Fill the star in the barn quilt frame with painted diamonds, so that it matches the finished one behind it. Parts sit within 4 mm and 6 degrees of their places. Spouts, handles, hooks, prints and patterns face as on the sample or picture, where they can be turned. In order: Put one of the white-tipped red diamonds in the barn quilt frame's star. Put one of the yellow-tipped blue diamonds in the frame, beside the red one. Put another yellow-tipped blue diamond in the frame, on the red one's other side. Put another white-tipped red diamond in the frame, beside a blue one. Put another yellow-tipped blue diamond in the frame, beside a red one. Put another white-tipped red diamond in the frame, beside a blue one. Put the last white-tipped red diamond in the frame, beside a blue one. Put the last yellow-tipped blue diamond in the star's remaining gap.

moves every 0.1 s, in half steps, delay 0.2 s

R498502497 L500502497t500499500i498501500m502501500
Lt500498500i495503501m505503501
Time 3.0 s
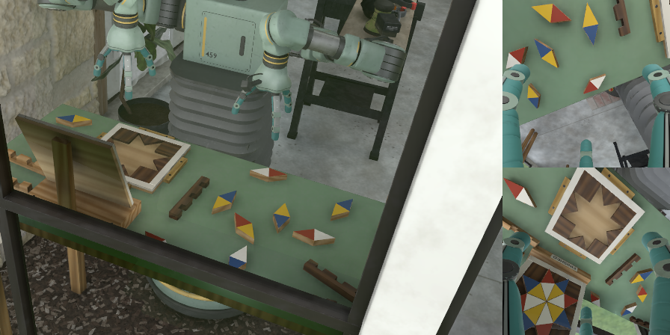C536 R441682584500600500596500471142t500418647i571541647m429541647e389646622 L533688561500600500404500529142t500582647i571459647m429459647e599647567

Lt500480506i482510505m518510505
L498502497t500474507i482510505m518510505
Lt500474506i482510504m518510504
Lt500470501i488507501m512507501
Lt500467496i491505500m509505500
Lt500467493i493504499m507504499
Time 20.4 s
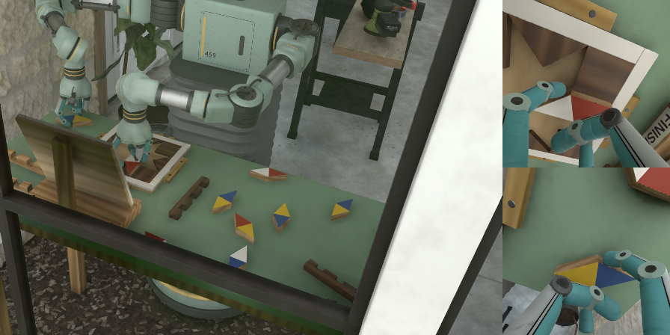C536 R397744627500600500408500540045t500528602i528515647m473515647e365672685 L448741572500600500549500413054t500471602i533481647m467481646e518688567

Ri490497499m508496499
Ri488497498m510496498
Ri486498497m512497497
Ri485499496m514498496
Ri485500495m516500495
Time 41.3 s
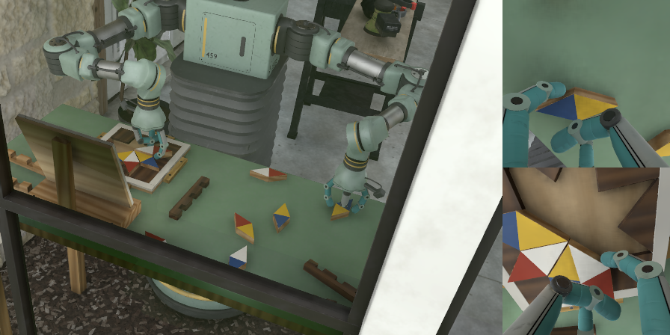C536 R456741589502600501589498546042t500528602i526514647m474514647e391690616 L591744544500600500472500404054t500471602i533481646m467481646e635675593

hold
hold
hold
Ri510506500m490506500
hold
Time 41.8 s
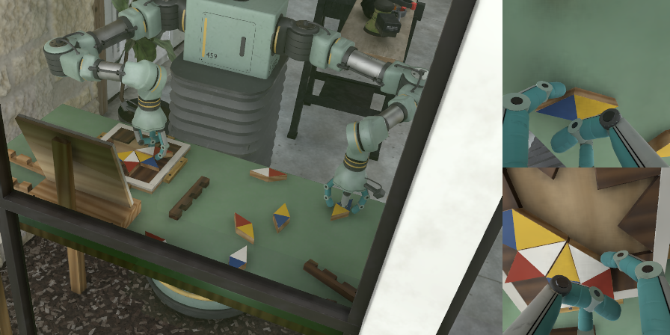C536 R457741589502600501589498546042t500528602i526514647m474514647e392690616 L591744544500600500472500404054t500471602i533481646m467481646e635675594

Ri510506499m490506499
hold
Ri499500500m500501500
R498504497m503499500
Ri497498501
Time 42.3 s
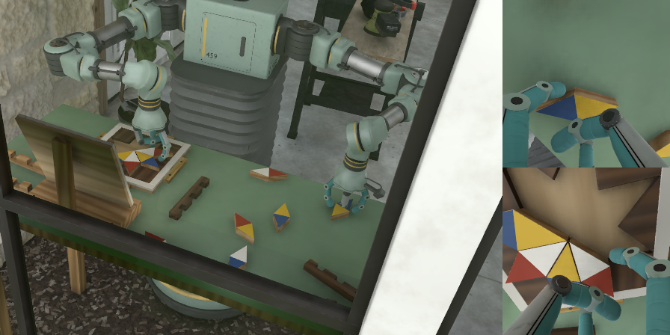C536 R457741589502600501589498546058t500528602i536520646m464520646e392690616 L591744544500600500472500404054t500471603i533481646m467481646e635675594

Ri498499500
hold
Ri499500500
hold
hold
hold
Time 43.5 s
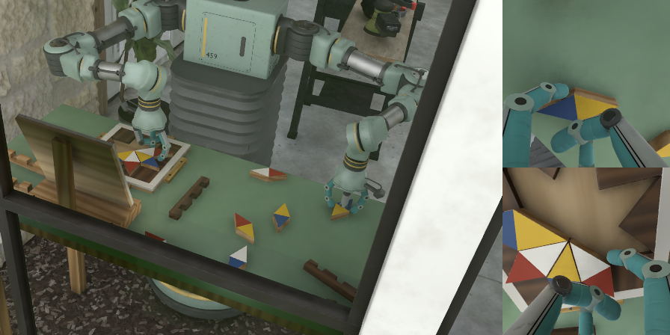C536 R457741589502600501589498546053t500528602i533519647m467519646e392690616 L591744544500600500472500404045t500471602i527485647m472485647e635675594

Li491502499m510502499
Li489502498m511502498
Li487502497m513502497
Li485502496m514501496
Li484502495m515501495
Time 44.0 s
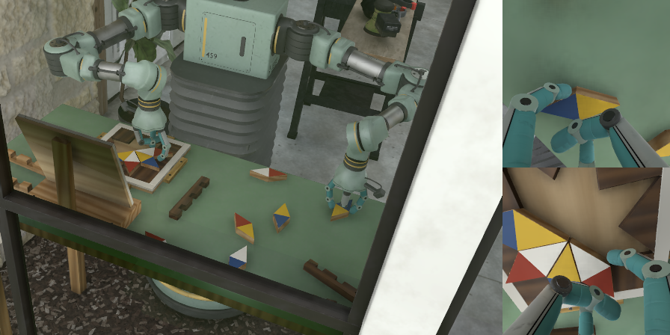C536 R457741589502600501589498546053t500528602i533519647m467519646e392690616 L591744544500600500472500404043t500471602i527486648m474486648e635675594

hold
hold
hold
hold
R499494498 L498492497
R498480497 L496480498e514484517
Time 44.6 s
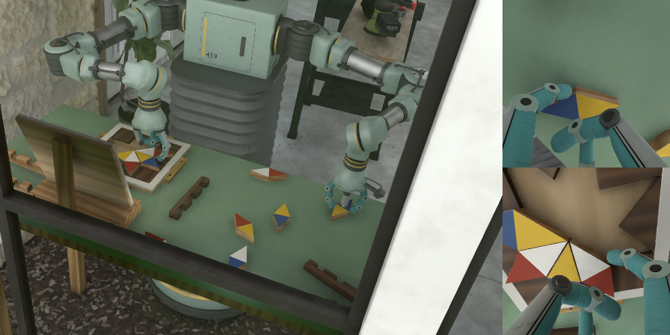C536 R457741589502600501589498546053t500528602i533519647m467519646e392690616 L591744544500600500472500404043t500471602i526486647m474486647e635675594

R494454492 L490456500
R484432482 L478440507
R460418455 L445442520
R435418427 L408454535500502500500
R410436395500500500500 L369472547
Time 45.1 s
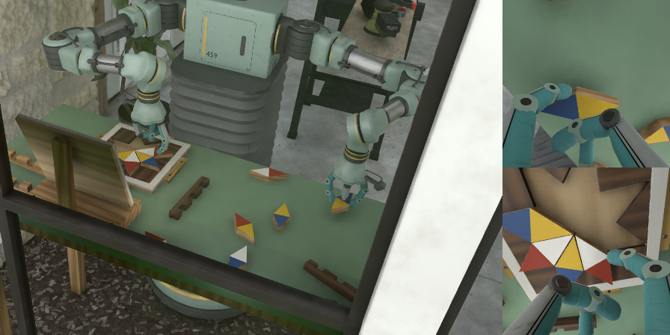C536 R455732587502600501589498546053t500528602i533519647m467519646e391683615 L588736545499600500472500404043t500471603i526486647m474486647e635672593

R396462378500500503500 L345488556
R395486376 L333498563e433500425
R405496389e503478495 L329502564e418498415
R431502419 L328502566501502502500e395500409
R458504449 L328502566e377506408
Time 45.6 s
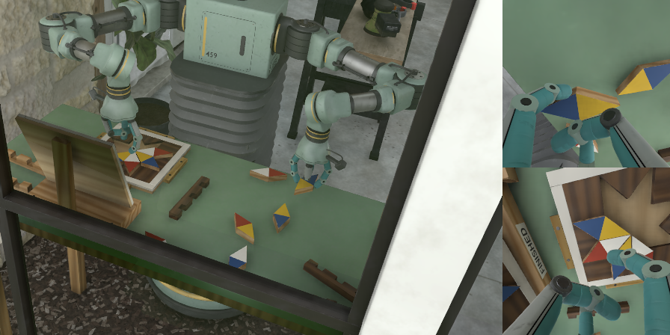C536 R436723565501600501589499546053t500528602i533519647m467519646e390672615 L558732557500600500471500404043t500471602i526486647m474486647e623672579

R480504475 L328502566e358514410
R490502487498500501500 L327502565501502502500
L327502565
R498504497 L325502566
L327502565
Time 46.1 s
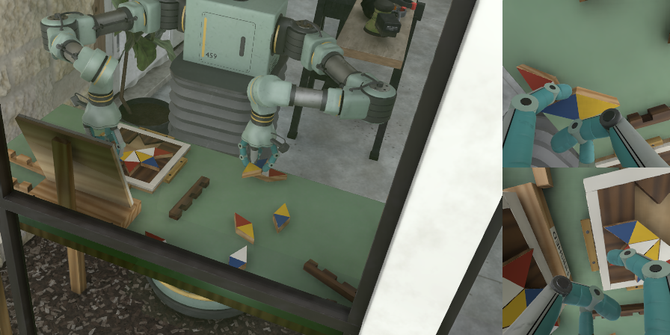C536 R430723558501600500589499546053t500528602i533519647m467519646e391672614 L523732570499600500470500405043t500471602i526486647m474486647e592674561

L328502566
L328502566501502502500
L328504566
L327506565
L331512564
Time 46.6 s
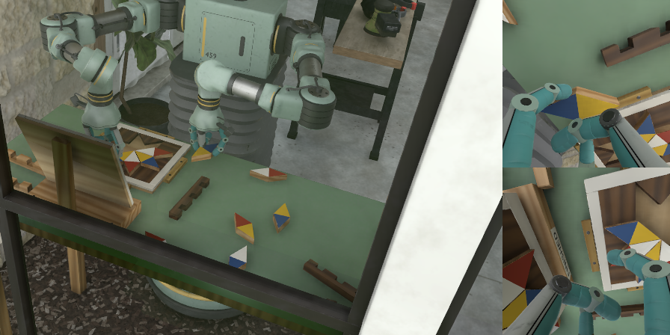C536 R430723558500600500589500546053t500528602i533519647m467519646e391672614 L488732584499600501469500405043t500471602i526486647m474486647e553677555

L343516560500502503500
L366518552
L402514537
L440512521
L473506508
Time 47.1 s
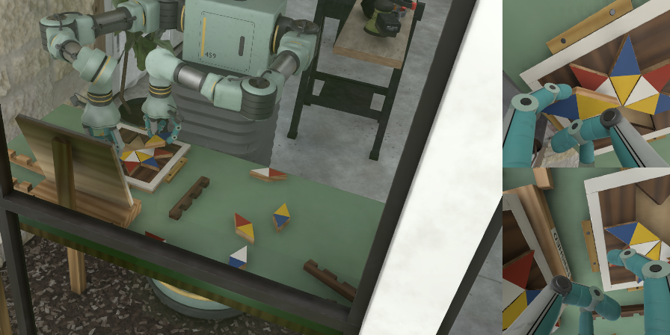C536 R430723558501600500589499546053t500528602i533519647m467519646e391672614 L459734596499600500468500405043t500471602i526486647m474486647e525678562

hold
L498502497
hold
hold
hold
hold
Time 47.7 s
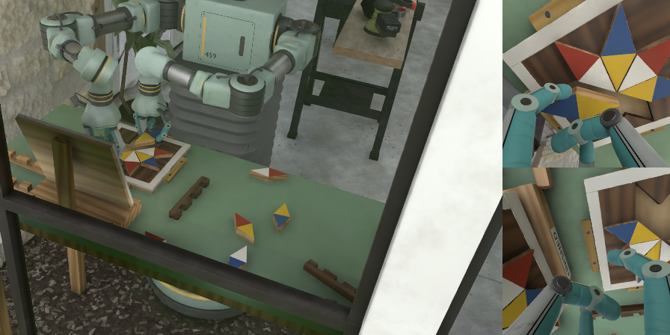C536 R430723558501600500589500546053t500528602i533519647m467519646e391672614 L454735598498600500468500405043t500471602i526486647m474486647e518679566

hold
R503502495 L505504496
hold
R503502495
hold
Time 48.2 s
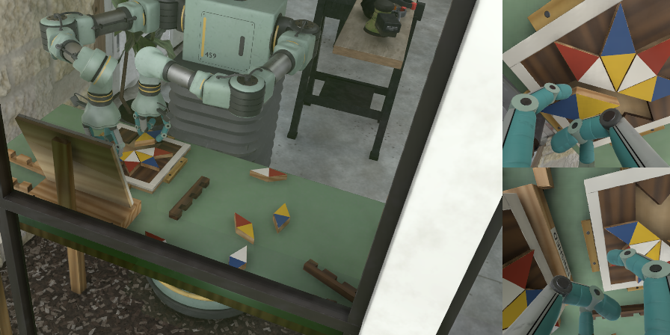C536 R430723558501600500589499546053t500528602i533519647m467519646e391672614 L454735598498600500468500405043t500471602i526486647m474486647e518679565

hold
hold
hold
L502506499500500497500
L502510499
L502516499502500496500
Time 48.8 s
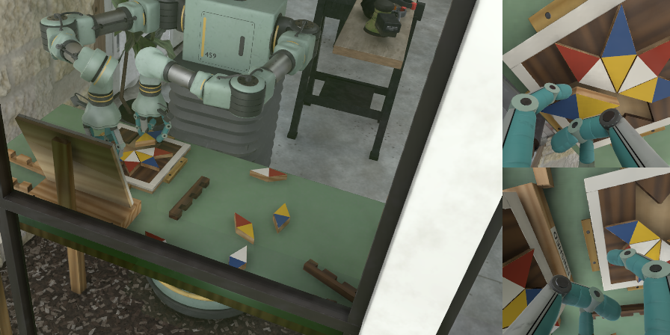C536 R430723558501600500589499546053t500528602i533519647m467519646e391672614 L454735598498600500468500405043t500471602i526486647m474486647e518679565

L500520497
L498520494
L495518491
L495516491
L498514494
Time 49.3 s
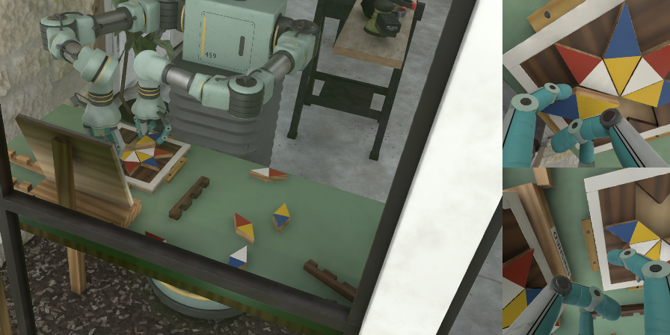C536 R430723558501600500589499546053t500528602i533519647m467519646e391672614 L454738598500600501468501405043t500471603i526486647m474486647e518680566

L499512496
L500510497
L503510498
L504510499
L504510499
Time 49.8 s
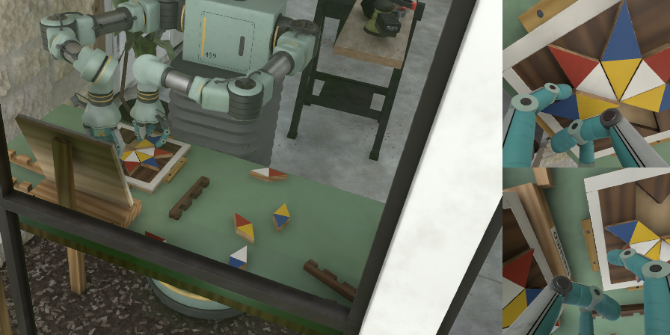C536 R430723558501600500589499546053t500528602i533519647m467519646e392672614 L454740597500600501468501405043t500471602i526486647m474486647e517682566

hold
hold
hold
hold
Li508496500m492496500
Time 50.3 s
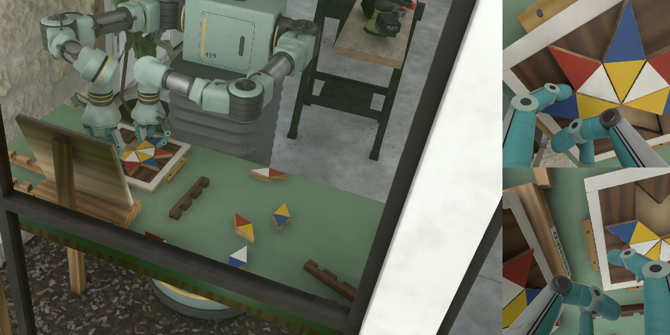C536 R430723558501600500589499546053t500528602i533519647m467519646e391672614 L454741597500600501468501405043t500471602i526486647m474486647e518683566

Li511494500m489494500
hold
Lm493496500
Li500500499m500499500
Li497501499m503501499
Lm504501499
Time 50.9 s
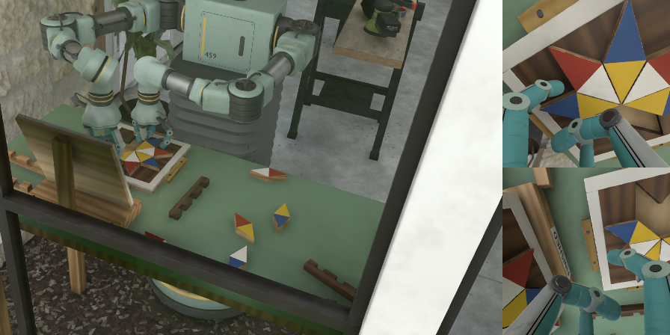C536 R430723558501600500589499546053t500528602i533519647m467519646e392672614 L454741597500600501468501405059t500471602i536480647m463480647e518683566

hold
hold
L502492499i499500500
L502480499
L502460499
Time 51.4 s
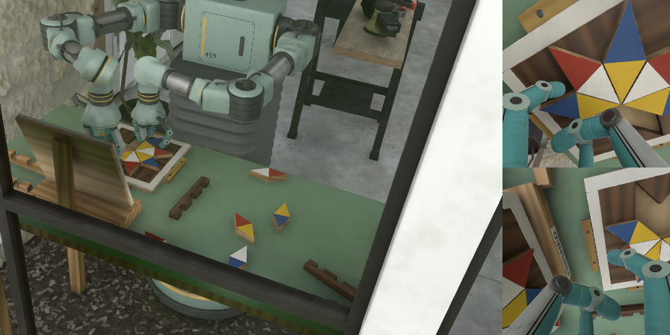C536 R430723558501600500589499546053t500528602i533519647m467519646e392672614 L454741597500600501468501405054t500471603i533481646m467481646e518683566

L500446497e493466501
L500446497
L499458498500500500500
L500476497
hold
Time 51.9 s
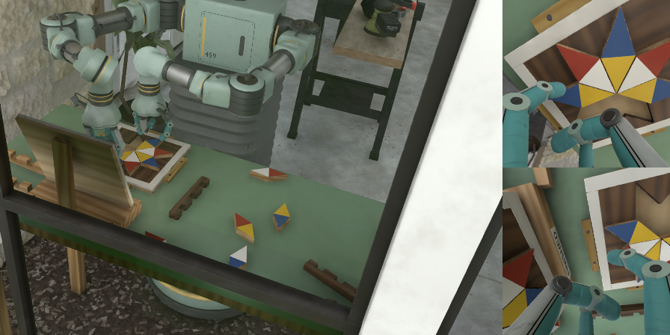C536 R430723558501600500589499546053t500528602i533519647m467519646e391672614 L454732598500600501468501405054t500471602i533481646m467481646e518677566

hold
hold
hold
B500503501
B501512503
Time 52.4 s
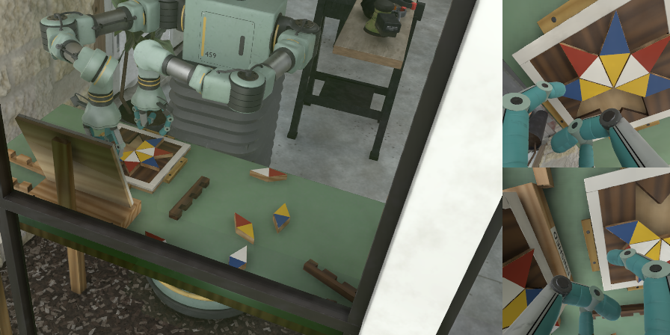C536 R430723558501600500589499546053t500528602i533519647m467519646e391672614 L454730598500600501468501405054t500471602i533481646m467481646e518676566

B503525506
B505539509
L509502493 B506551512
B507561514
B508566515
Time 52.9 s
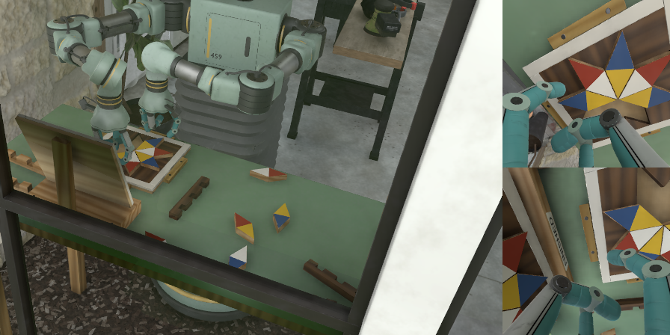C536 R439723554501600500588499547053t500528602i533519647m467519646e401672608 L463730594501600500470501405054t500471603i533481646m467481646e528676562

B508568515
B507566515
B507562515
B506555513
B505545511
